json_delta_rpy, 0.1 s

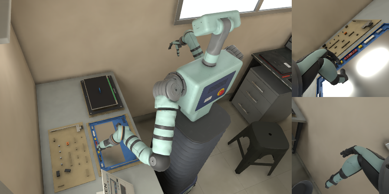R 466 -277 1061, 0 0 -100, 100 0 0, 81, tips 13 -10 103, 18 89 104, 3 90 105. L 147 493 854, 15 -4 -99, -26 -96 0, 9, tips 14 -24 90, 15 -53 91, 5 -36 62. Base. Camera -448 761 2005, 51 -45 -73, -59 -80 9

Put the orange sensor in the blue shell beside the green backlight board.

{"left": {"position": {"x": 15.7, "y": 17.1, "z": -0.6}, "rotation": {"roll": -0.3, "pitch": -0.8, "yaw": 0.0}, "grip": 0.09, "thumb": {"thumb_x": 0.6, "thumb_y": -1.1, "thumb_z": 0.2}}}
